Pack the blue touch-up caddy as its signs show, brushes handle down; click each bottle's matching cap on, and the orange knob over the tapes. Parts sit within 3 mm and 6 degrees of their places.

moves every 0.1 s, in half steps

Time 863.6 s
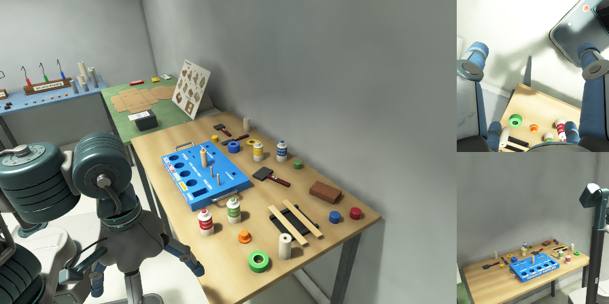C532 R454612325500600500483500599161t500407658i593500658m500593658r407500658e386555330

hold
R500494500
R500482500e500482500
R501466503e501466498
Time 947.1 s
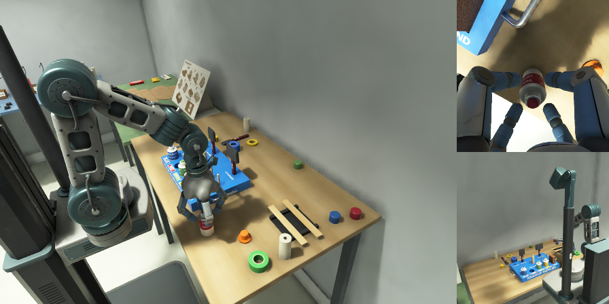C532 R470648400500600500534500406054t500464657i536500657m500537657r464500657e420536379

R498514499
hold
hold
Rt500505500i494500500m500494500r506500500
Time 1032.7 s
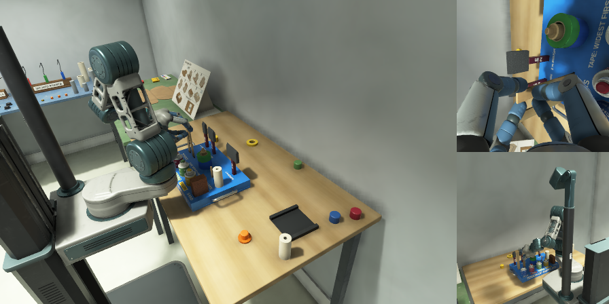C532 R446623494569562537428558538017t500475657i512500651m500511651r472500658e422537431

R498492499t500499500i501500500m500501500r500500499
R502466501t500498499i502500500m500502500r499500499
R509440504498502504500t500488500i516500503m500517503r489500500
R529426514497504512500t500479500i526500505m500526505r480500500
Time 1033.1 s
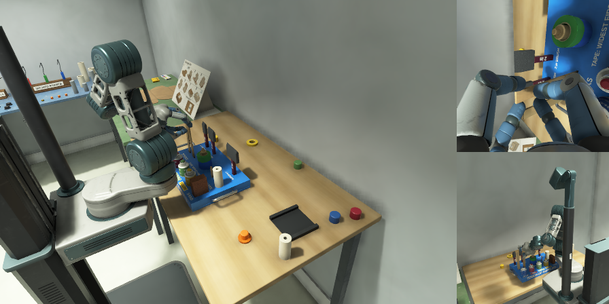C532 R447617494569563537427557538028t500470657i517500652m500517652r468500657e427536428

R551434528495504517500t500484500i524500505m500524505r485500500
R574462540493506525500t500494500i516500503m500516503r494500500
R588492549492508529500i509500501r501500500
R593514551493508532500m500505500
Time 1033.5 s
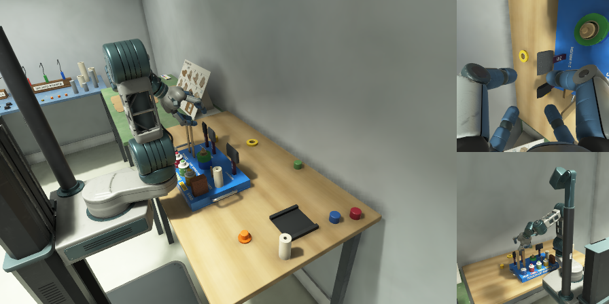C532 R460609502558576530420546539066t500456657i541500657m500541657r455500657e434535423

R592528550493506532500m500503500
R589534547491506531500
R589540547491508531500
R588542549492508529500
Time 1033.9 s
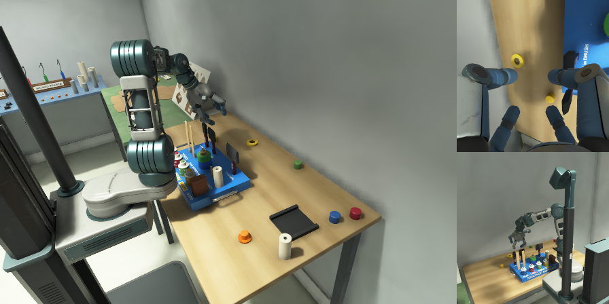C532 R477614511543588522414532540068t500456657i543500657m500543657r456500657e437537434

R590544549492508529500
R588544549489510530500
R586550548489510530500
R582556546490508528500
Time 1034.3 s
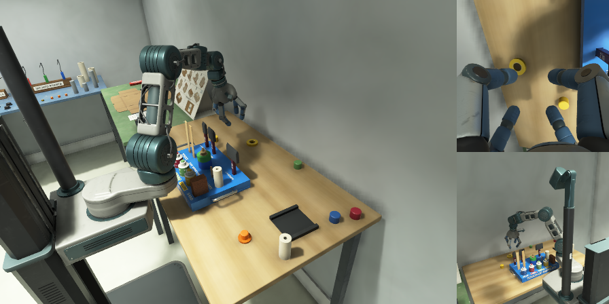C532 R497625522521597511412514545068t500456657i543500657m500543657r456500657e450546454

R579562540490508524500
R571572537491508522500
R559582534492508518500
R548588525494506513500
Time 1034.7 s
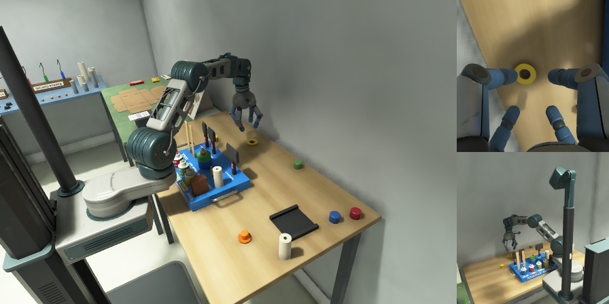C532 R512639530504600502413503549068t500456657i543500657m500543657r456500657e465564472

R532586516496504509500
R518574510e524558519
R507556505
R501528503502500501500
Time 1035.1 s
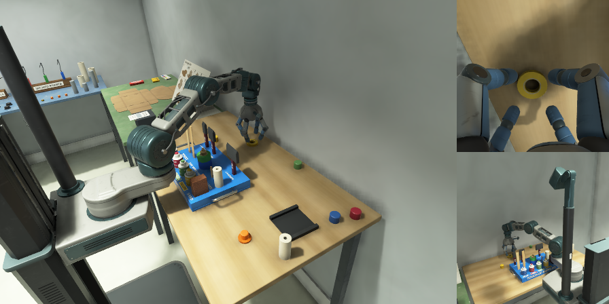C532 R516655532500600500414500551068t500456657i543500657m500543657r456500657e471577478

hold
R499500502
hold
R501504498
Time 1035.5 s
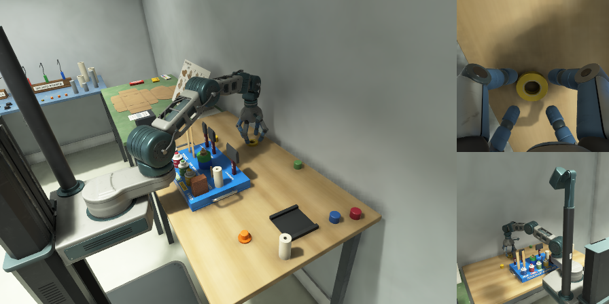C532 R516656533499600500414499551068t500456657i543500657m500543657r456500657e472577478

R502518501501500498500
R501530503
R499530502
R500522500
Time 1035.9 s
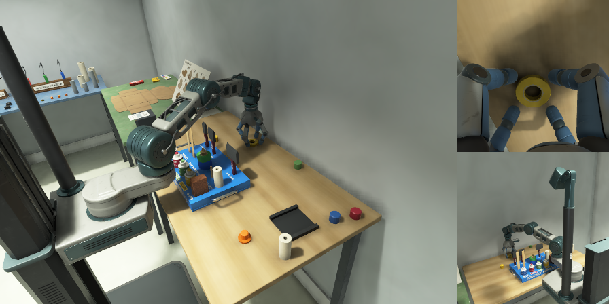C532 R516661533500600500414500551068t500456657i543500657m500543657r456500657e472579478

R500510500
hold
hold
R500502500498500499500t500508500i493500500m500492500r508500500
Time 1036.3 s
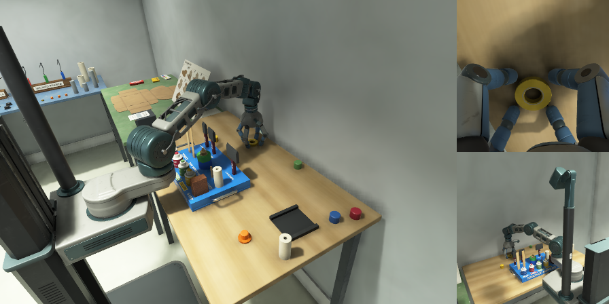C532 R516662533500600500414500551068t500456657i543500657m500543657r456500657e472580478

Rt500512500i489500500m500489500r512500500
Rt500508500i492500500m500492500r508500500
Rt500506498i491500498m500490497r510500497
R501502498t500510496i484500494m500482494r517500494
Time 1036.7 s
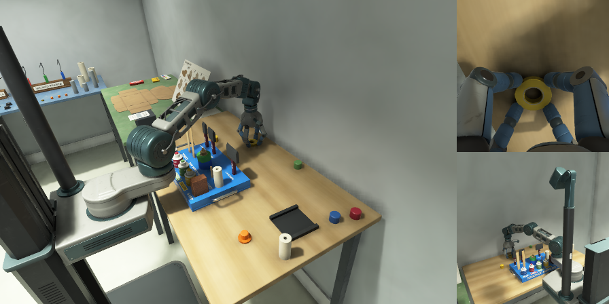C532 R516662533501600500414501551052t500465658i536500657m500537657r464500658e472580479

Rt500514494i478500491m500477491r522500491
R500498500t500513495
R500486500
R500470500
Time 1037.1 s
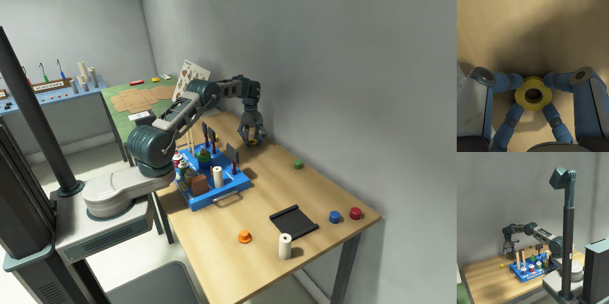C532 R516662533500600500414501551049t500467656i534500656m500535657r466500657e472580479

R500458500
R500456500
R500474500
hold
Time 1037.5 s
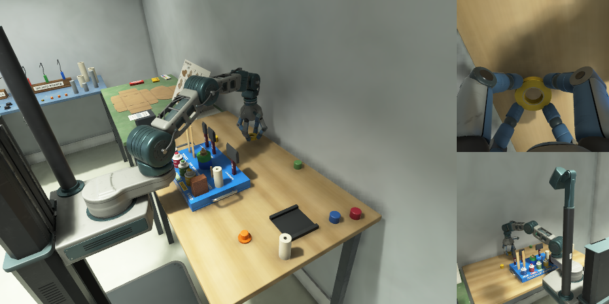C532 R516654533501600500414501551049t500467656i534500656m500535657r466500657e471576478

hold
hold
R497468497
R492434492500498500500
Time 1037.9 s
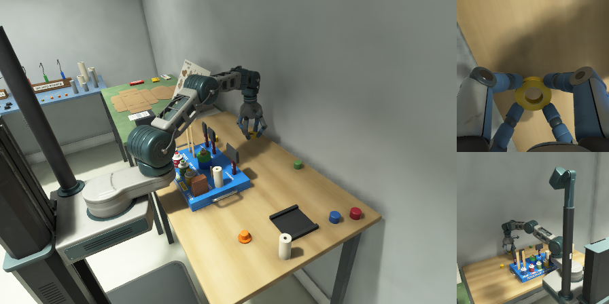C532 R516652533501600500414501551049t500467656i534500656m500535657r466500657e470575478

R482412481500496500500
R472410468500492500500
R460414457500488500500
R447424445499486502500
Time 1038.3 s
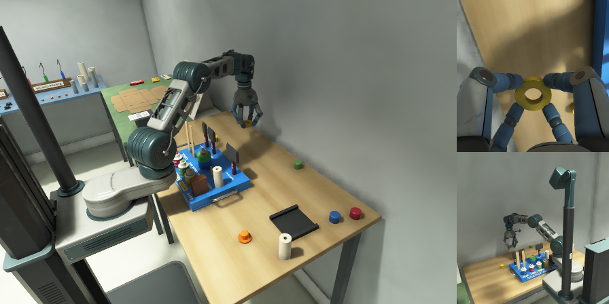C532 R509631525501600500411501545049t500467656i534500656m500535657r466500657e466562470

R438436436499484502500
R434448430499482502500e462438416
R431458427499482502500
R428466424499480502500
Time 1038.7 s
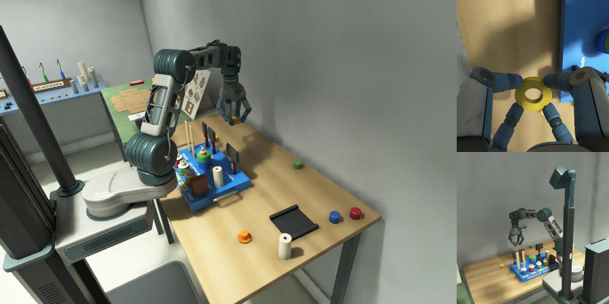C532 R495621511501600501406501533049t500467656i534500656m500535657r466500657e457548452

R426470423498480504500
R426470423498480504500
R428472424499480502500
R426478423499480502500
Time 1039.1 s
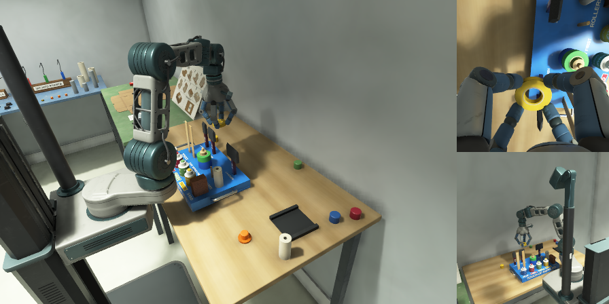C532 R482615496501600501402501521049t500467656i534500656m500535657r466500657e447539433

R426494425499480502500
R429514426498480504500
R442544438497484503500
R456566455497488501500
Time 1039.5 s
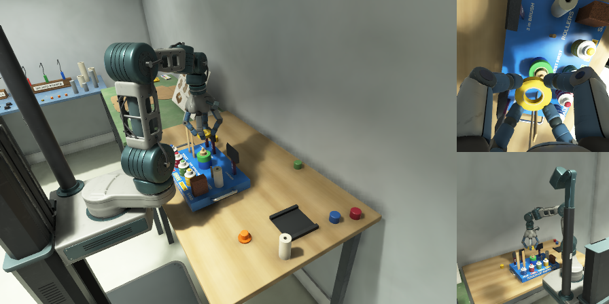C532 R466620480500600500400500506049t500467656i534500656m500535657r466500657e439535417

R475570476
R489556489499498502500
R497532497
hold
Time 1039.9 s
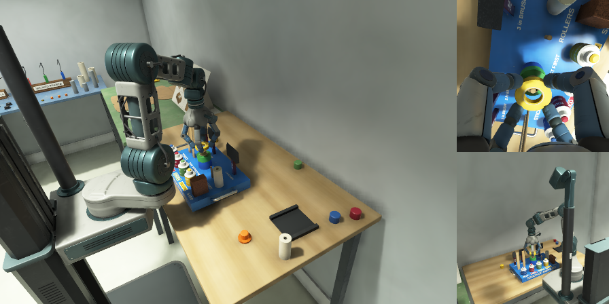C532 R464630478500600500400500504049t500467656i534500656m500535657r466500657e439535417

hold
hold
R502510501
R504518502503500499500t500511496
R502522501
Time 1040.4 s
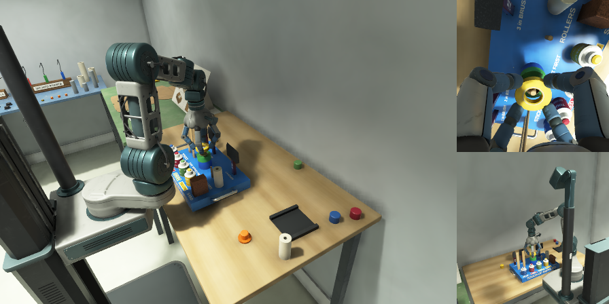C532 R464632478500600500400500504049t500467656i534500656m500535657r466500657e440536418

R500520500
R500524500500500500500
R500526500
R502516501
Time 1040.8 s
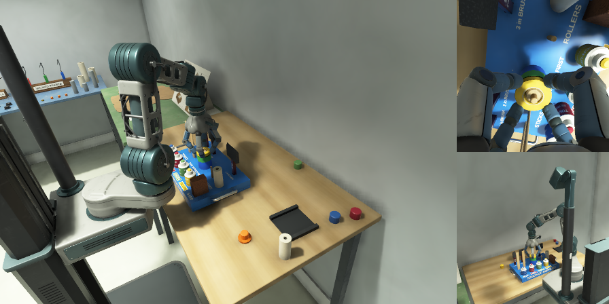C532 R464637478500600500400500504049t500467656i534500656m500535657r466500657e441536420

hold
R500504500
hold
Rt500508497i484500494m500483494r516500494
Rt500503499i495500498m500494498r505500498
Rt500499500i501500500m500501500r499500500
Rt500497500i503500500m500503500r497500500
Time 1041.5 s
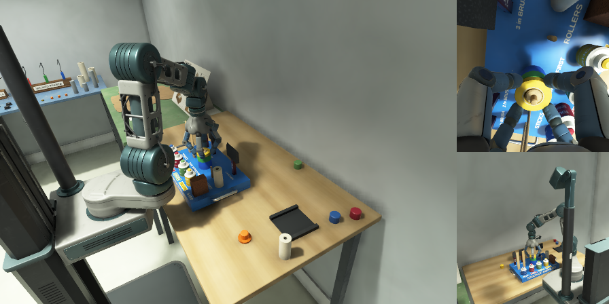C532 R464637478500600501400500504051t500466656i535500656m500536657r465500657e441536420

Rt500495500i505500500m500505500r495500500
hold
Rt500497500r497500500
Rt500497501i502500501r498500501
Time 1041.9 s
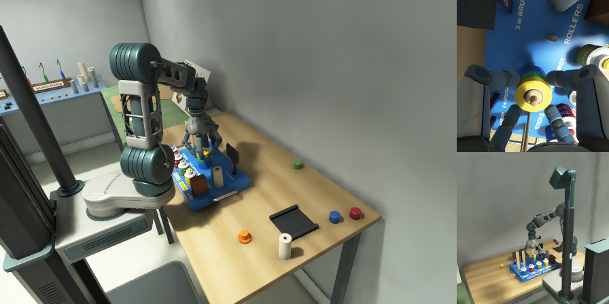C532 R464638478500600501400500504061t500461656i540500656m500540657r460500657e441536420

R500494500i502500501m500501501r498500501
R500470500
R503440499t500504500i496500500m500496500r505500500
R507418488500504500500m500495500
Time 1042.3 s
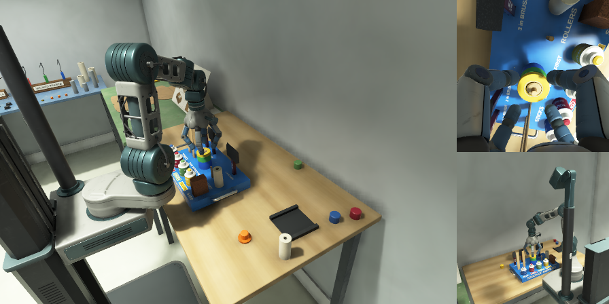C532 R465629477500600501400500505059t500461657i539500657m500539657r461500658e439535417

R515414474500512500500t500505500i496500500m500495500r505500500
R532438446499524502500t500504500i496500500m500495500r505500500
R547472420497534501500t500504500i496500500m500495500r504500500
R556498409497538501500t500503500i496500500
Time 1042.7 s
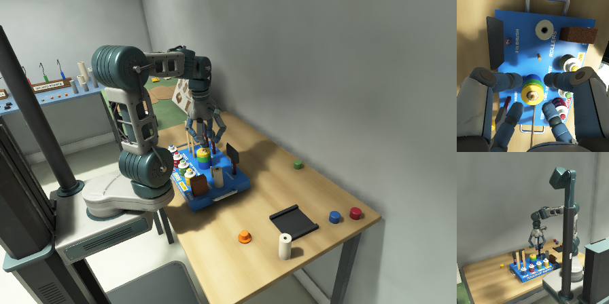C532 R473618465500600501403500524048t500466657i535500657m500533657r467500657e436535407

R556510409500538500500m500497499r503500499
R555518408500540500500t500506498i492500497m500491497r510500497
R555522408498540499500t500502499i498500499m500497499r503500499
R555524408498540499500t500505498i492500497m500492497r508500497
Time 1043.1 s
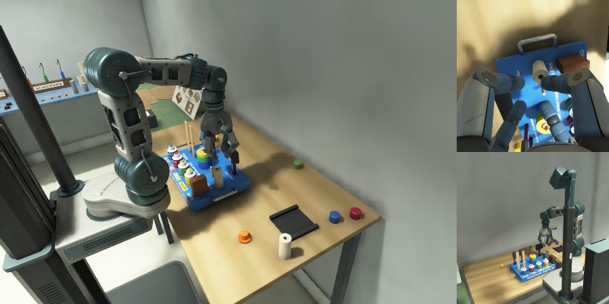C532 R484622445499600501414499551038t500470656i529500656m500528656r473500656e434535399

R556522411498538499500t500497502i503500502m500504502r495500502
R555522408498538499500t500497502i503500502r495500502e511504479
R555522408500540500500
R555522408500540500500t500499500
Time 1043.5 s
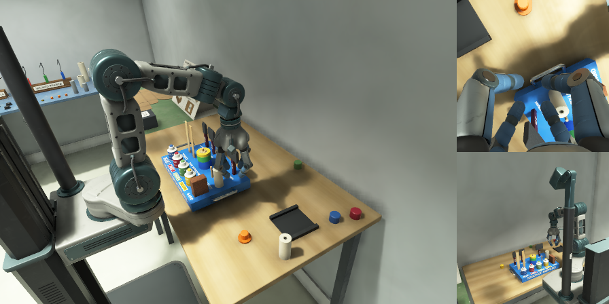C532 R496627426499600501432499573044t500468658i531500657m500531657r469500657e436535395

R556522411499538497500
R556524411499538497500
R554524410498540499500
R554524410498540499500
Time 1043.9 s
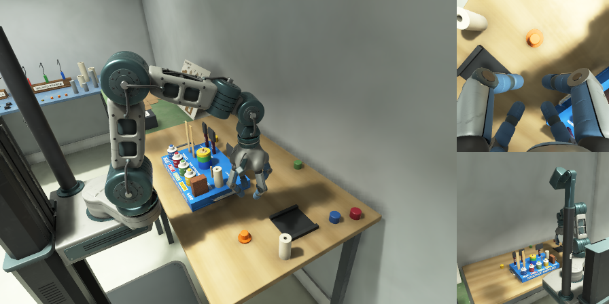C532 R507632409499600501452499588044t500468657i531500657m500531658r468500657e443537393

R554522410498538499500
R555522408499538497500
R556522409499538497500
R554522414501538498500
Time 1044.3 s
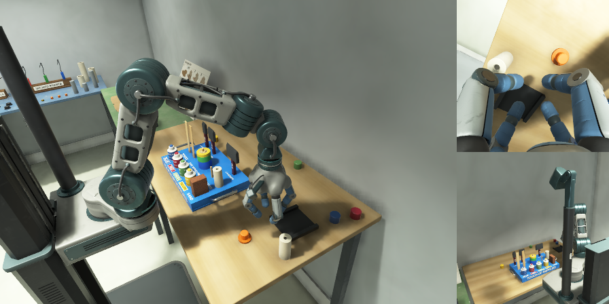C532 R520637387500600501483499598045t500468657i531500657m500531658r468500657e453540388

R550522419500536500500
R539518434498528499500
R529512454498520499500
R515504476499510497500
